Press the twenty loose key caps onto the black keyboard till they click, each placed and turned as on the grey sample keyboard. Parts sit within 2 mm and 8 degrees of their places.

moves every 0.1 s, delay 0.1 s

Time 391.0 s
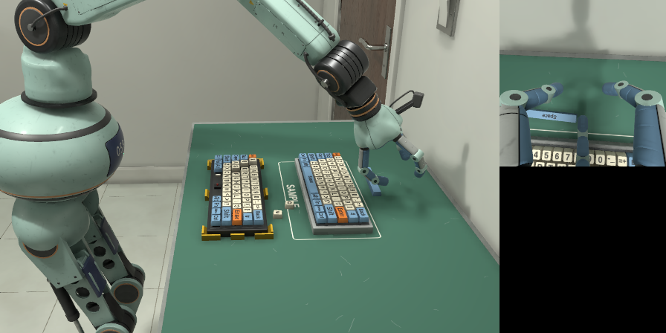C526 R573619485555583504464529411066t500459643i535521643m465520643e471521513

hold
hold
R500511499
R500521499
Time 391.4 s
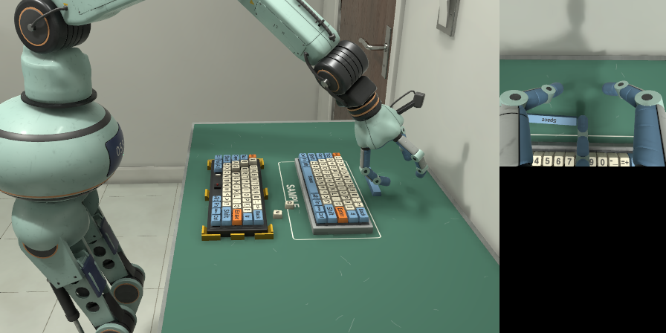C526 R573619485556583503463528412066t500459643i535521643m465520643e471521514

R500520500
R500511501
R500505504
R500502509
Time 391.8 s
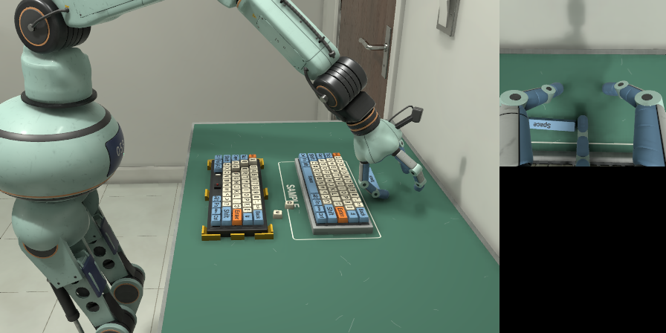C526 R573626485556583503463528412066t500459643i535521643m465520643e473525513

R501501514
R501500519
R501500525
R501500528
